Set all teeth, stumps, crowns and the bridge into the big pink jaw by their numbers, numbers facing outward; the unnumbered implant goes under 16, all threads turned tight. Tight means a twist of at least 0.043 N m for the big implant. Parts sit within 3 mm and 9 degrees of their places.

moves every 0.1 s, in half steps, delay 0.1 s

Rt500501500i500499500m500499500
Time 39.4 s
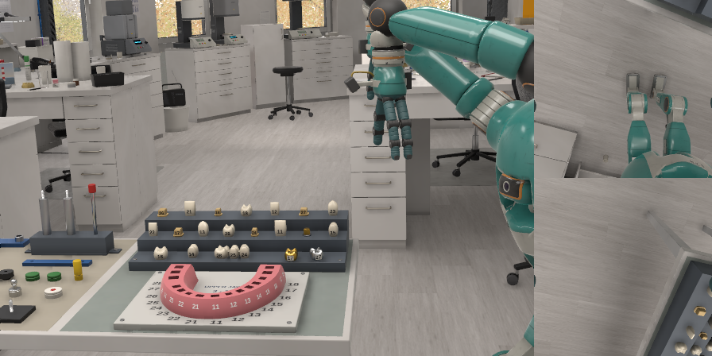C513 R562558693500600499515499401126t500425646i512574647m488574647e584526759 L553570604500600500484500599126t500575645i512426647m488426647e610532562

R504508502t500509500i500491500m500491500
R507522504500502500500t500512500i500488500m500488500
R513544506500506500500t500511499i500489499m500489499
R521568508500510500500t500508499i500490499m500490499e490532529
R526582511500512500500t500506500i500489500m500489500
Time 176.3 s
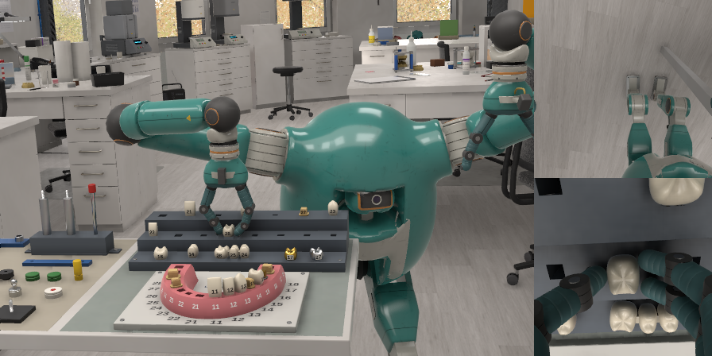C513 R474613632500600500599500486021t500481646i512518647m488519647e418565679 L606578596500600500400500496126t500575645i512426647m488426647e657553638

Rm500494499
Rt500504499i500497499m500498499
Rt500508497i500494498m500498498
Rm500498499
R500490500t500506498
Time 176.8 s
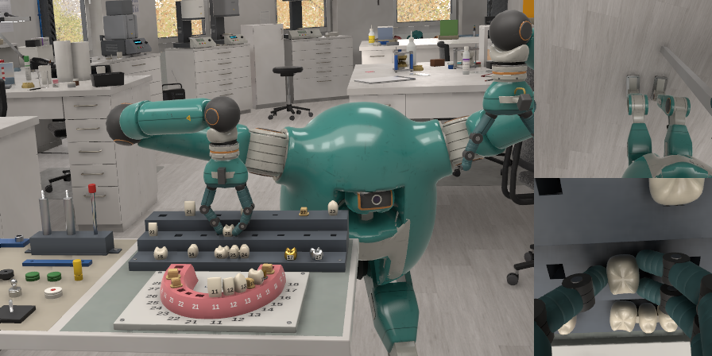C513 R474613632500600500599500486018t500482646i512517647m488517647e418565679 L606578596500600500400500496126t500575645i512426647m488426647e657553638

R500474500m500496499
R500454496
R496440491
R488442471500510500500
R476454445500526500500t500506498
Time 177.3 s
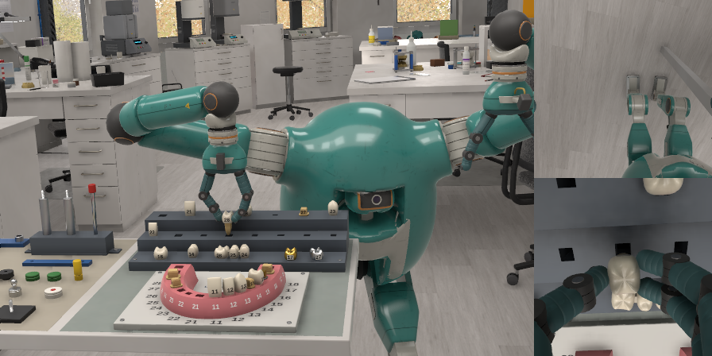C513 R473602630500600500599500485018t500482646i512517647m488517647e419564675 L606578596500600500400500496126t500575645i512426647m488426647e657553638

R469472433500550500500
R469492433500574500500
R469504433499590502500t500507498i500494498m500495498
R468512430499594502500
R467516427499596502500
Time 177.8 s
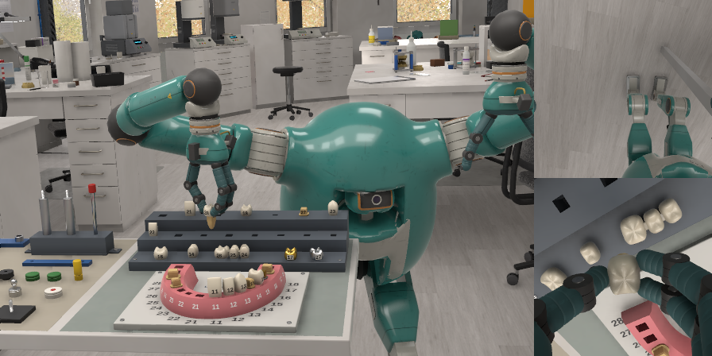C513 R465598612500600500571500430018t500482646i512517647m488517647e421564666 L606578596500600500400500496126t500575645i512426647m488426647e657553638

R464518424499596502500e515496465
R464520421499588502500e517498462
R465518422497578501500e519502458
R470516436499558502500
R478510455499536502500
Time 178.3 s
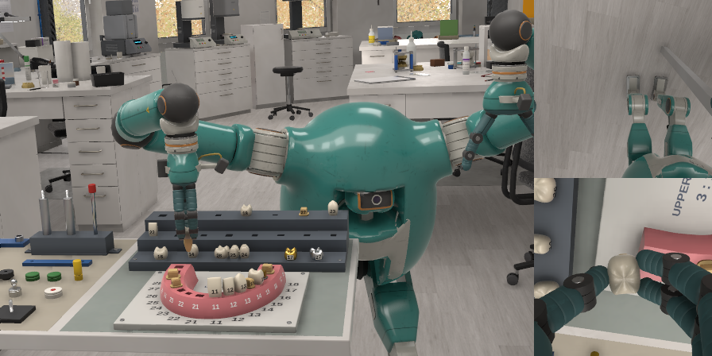C513 R455603591500600501497501400018t500482646i512517647m488517647e426564655 L606578596500600500400500496126t500575645i512426647m488426647e657554638

R488506476497516501500
hold
hold
hold
R502508501497504496500
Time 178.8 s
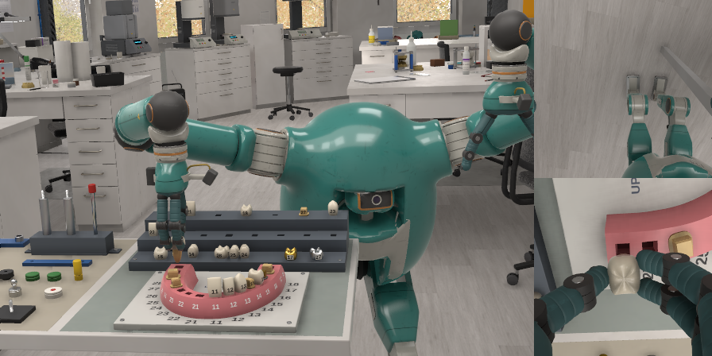C513 R453604586500600500486500401018t500482646i512517647m488517647e427564653 L606578596500600500400500496126t500575645i512426647m488426647e657554638

R501520503496508496500
R498532504497504496500
R500538500
R500532500
R500520500
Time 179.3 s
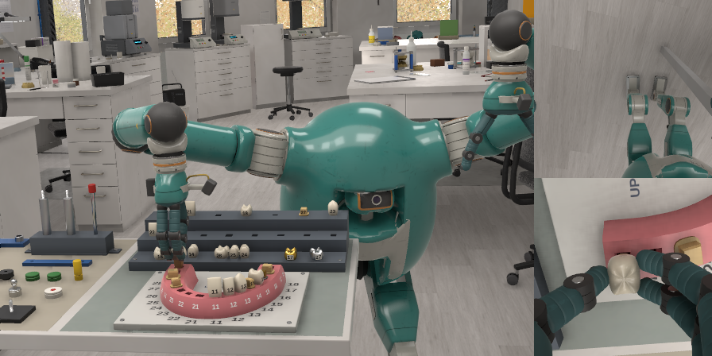C513 R453611586502600498483499401018t500482646i512517647m488517647e425566656 L606578596500600500400500496126t500575645i512426647m488426647e657554638

R500510500
hold
hold
hold
R500498500t500503499i500497499m500498499
R500496500t500500499i500499500m500499500
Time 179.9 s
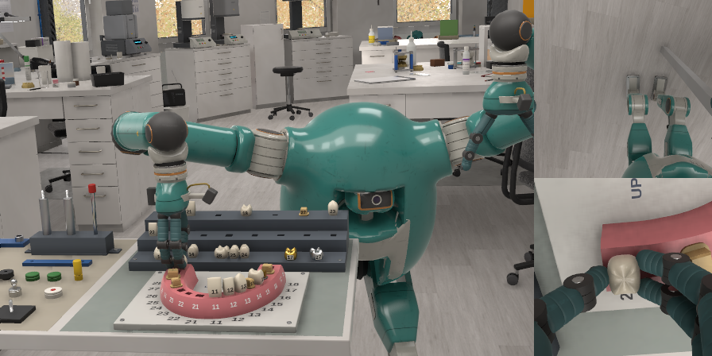C513 R453613587502600498483498401018t500482646i512517647m488517647e425567656 L606578596500600500400500496126t500575645i512426647m488426647e657554638

R500496500t500498500i500502500m500501500
R500494500t500498500i500503500m500503500
R502484501t500497500i500504500m500504500
R509472509t500497500
R532458530
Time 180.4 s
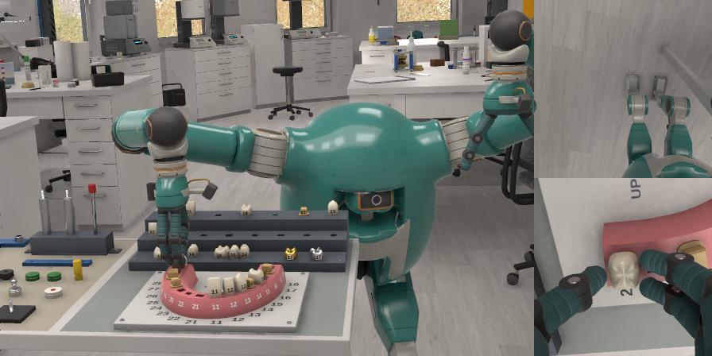C513 R454610587503600498483498401026t500478646i512521647m488521647e425566656 L606578596500600500400500496126t500575645i512426647m488426647e657554638

R556448553
R575460569
R587476580
R590488583502498501500
R589496585e504486502
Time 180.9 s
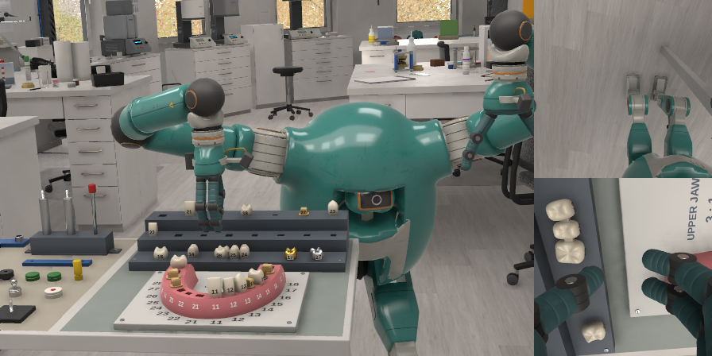C513 R474601606502600497484498401028t500477646i512522647m488522647e424563659 L606578596500600500400500496126t500575645i512426647m488426647e657554638

R591500586i500499499e511482492
R592502584503498499500e517482479
R594504585504498500500
R592506584
R589506581503498499500
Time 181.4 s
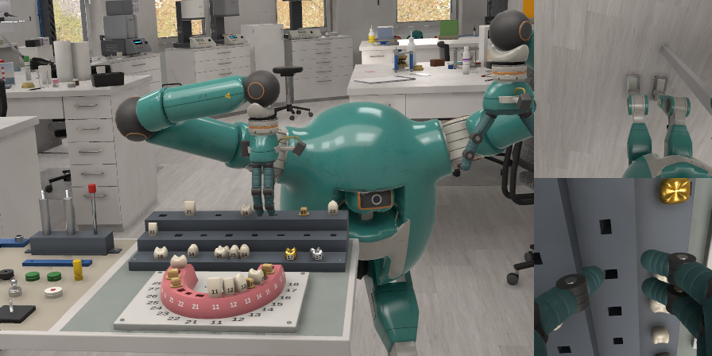C513 R499601630500600499485499401027t500477646i512521646m488522647e430558652 L606578596500600500400500496126t500575645i512426647m488426647e657553638

R580504576
R561502557
R539502533e530478480
R519500516
R504500504500500500500
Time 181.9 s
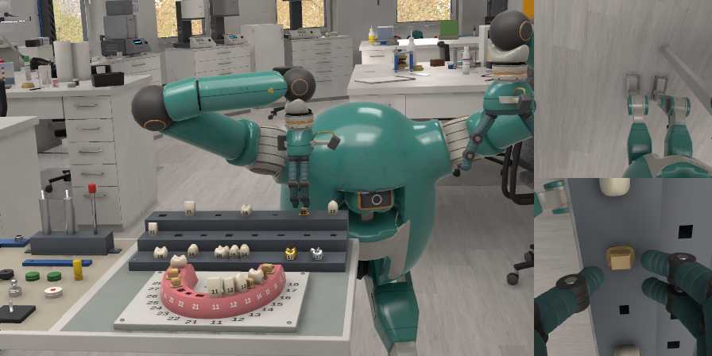C513 R513602643500600499486499401027t500477646i512521646m488522647e439552644 L606578596500600500400500496126t500575645i512426647m488426647e657553638

hold
R501500498
R501502498t500501499
R501510498503500499500t500506498i500497499m500496499
R501518498t500502500i500498500m500498500
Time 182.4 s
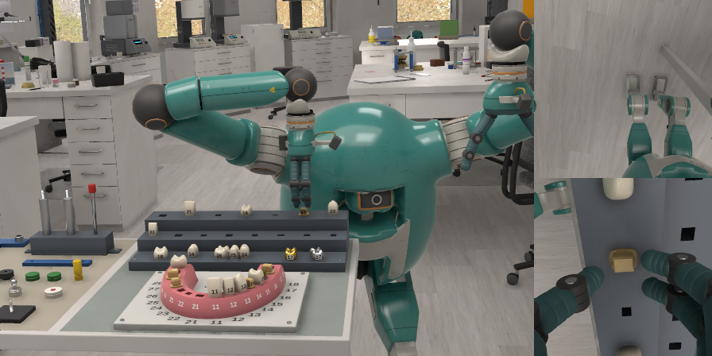C513 R513603643500600500486500401025t500479645i512520646m488521647e439552644 L606578596500600500400500496126t500575645i512426647m488426647e657553638

R500522500t500507498i500495499m500495498
R500522500t500499501i500500501m500500501
R500514500500498500500m500500501
R500504500m500501501
hold
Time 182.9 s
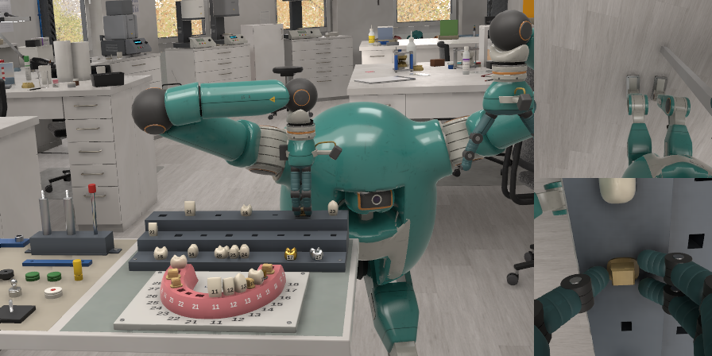C513 R513607642500600500486500401022t500480646i512519647m488519647e439554643 L606578596500600500400500496126t500575645i512426647m488426647e657553638

hold
Rt500505500i500494500m500494500
hold
Rt500506500i500494500m500494500
Rt500506500i500494500m500494500
Rt500502499i500498499m500498499
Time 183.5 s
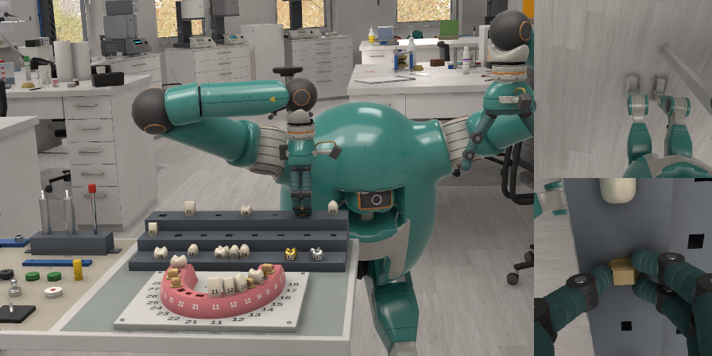C513 R513607642500600500486500401012t500485646i512514648m488514647e439554643 L606578596500600500400500496126t500575645i512426647m488426647e657553638

Rt500505498i500496498m500496498
Rt500506497i500495498m500495498
Rt500507497m500495498
R500492500i500495498
R500478500
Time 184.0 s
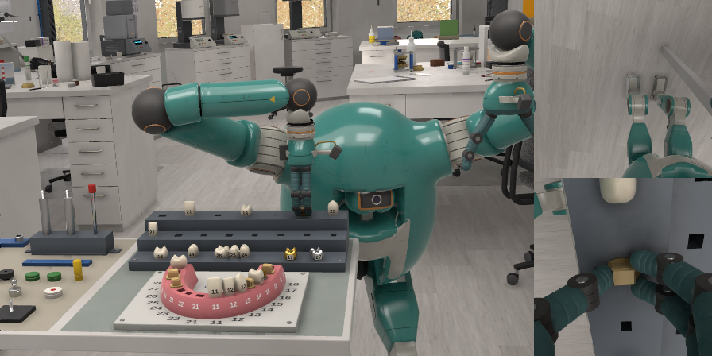C513 R513606642500600500486500401011t500485646i512513647m488513647e439553643 L606578596500600500400500496126t500575645i512426647m488426647e657553638

R499462497
R494448495
R478444478
R455448452
R434460431500518500500
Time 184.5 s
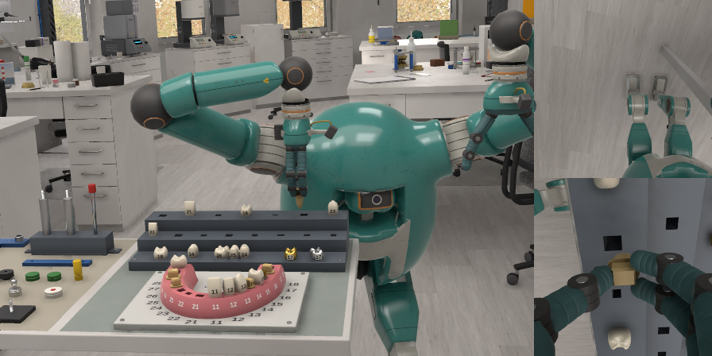C513 R508593637501600500486500401011t500485646i512513647m488513647e436552647 L606578596500600500400500496126t500575645i512426647m488426647e657553638

R424476419500550500500
R420490415501574503500
R418500414501584503500
R416504413499586502500
R414508412499584502500e488508514
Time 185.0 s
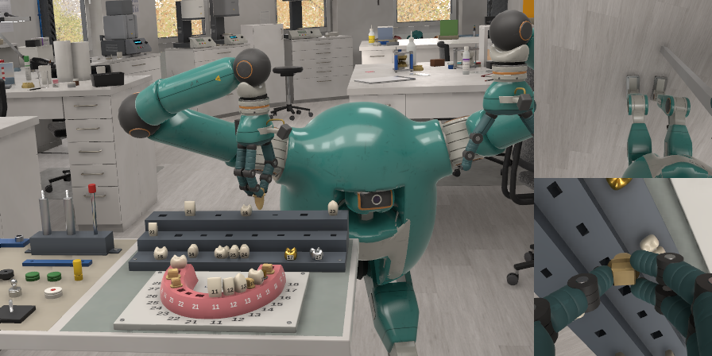C513 R486590614501600501429502429011t500485645i512513647m488513647e429558654 L606578596500600500400500496126t500575645i512426647m488426647e657553638

R416512413498584504500
R421514417498586504500
R424518419499582502500
R426522420499570502500
R430532422498550504500
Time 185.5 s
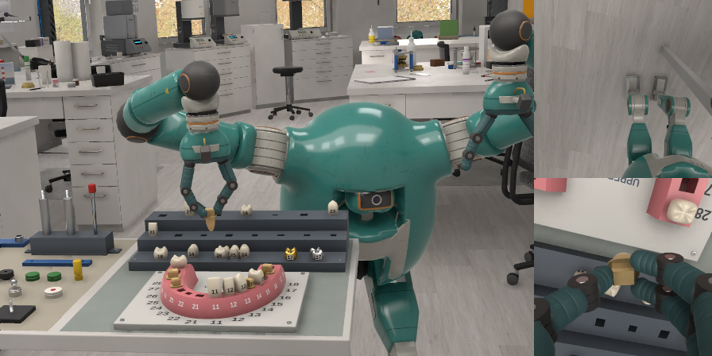C513 R464594592502600502400502497011t500485645i512513647m488513647e429560652 L606578596500600500400500496126t500575645i512426647m488426647e657554638

R432542426496524503500
R448546443
R471542468
R491528487
R499512497499500502500
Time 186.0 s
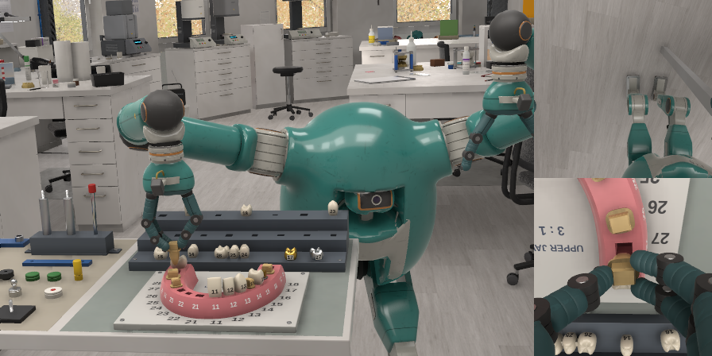C513 R452604579501600500400501508011t500485645i512513647m488513647e431564648 L606578596500600500400500496126t500575645i512426647m488426647e657554638

hold
hold
hold
R504508502500498504500
R505518503500498509500e501494503
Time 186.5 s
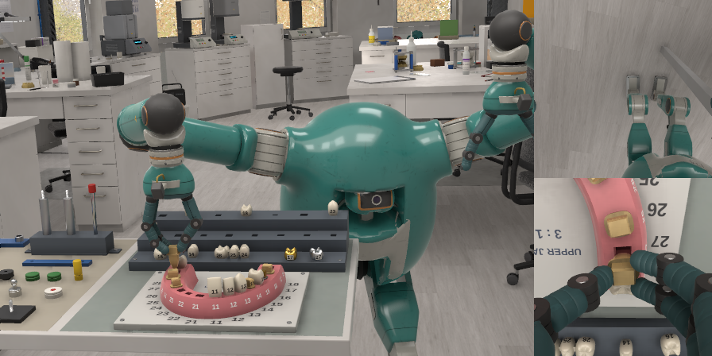C513 R453605580499600500400499507011t500485645i512513647m488513647e431564648 L606578596500600500400500496126t500575645i512426647m488426647e657554638

R504530502
R502534501
R499530502
R500520500
R500510500
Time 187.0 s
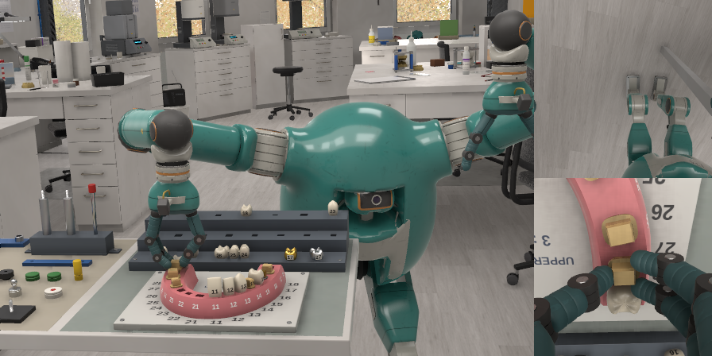C513 R453613580497600500400497507011t500485645i512514647m488513647e430565649 L606578596500600500400500496126t500575645i512426647m488426647e657554638

hold
hold
Rt500504499i500496499m500496499
R500498500t500501500i500498500m500499500
Rt500499500i500501500m500501500
R502496501t500498500i500502500m500502500
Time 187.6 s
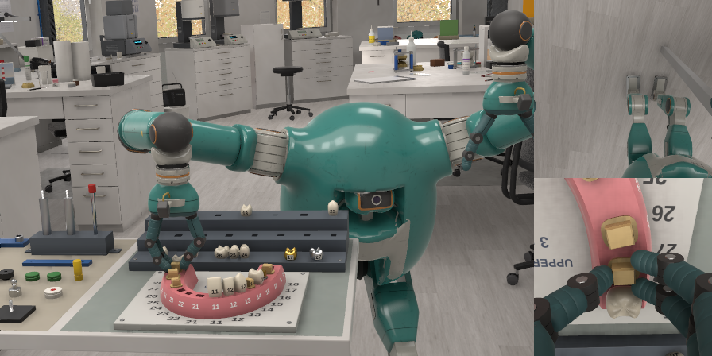C513 R453613580497600500400497507013t500484646i512514647m488514647e430565649 L606578596500600500400500496126t500575645i512426647m488426647e657554638

R500484504t500497500i500504500m500503500
R496472512m500503500
R486464540500496500500m500503500
R477460569500488500500
R473468580501460498500i500500499
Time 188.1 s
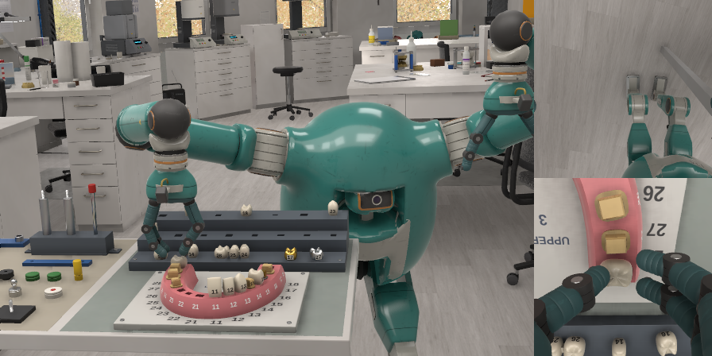C513 R450605588496600500400496503019t500481646i512518647m488518647e426563656 L606578595500600500400500496126t500575645i512426647m488426647e657554638

R473482580502428496500
R475494577503414495500
R474498579503412495500m500499499
R472498582504412496500
R472498582504410496500
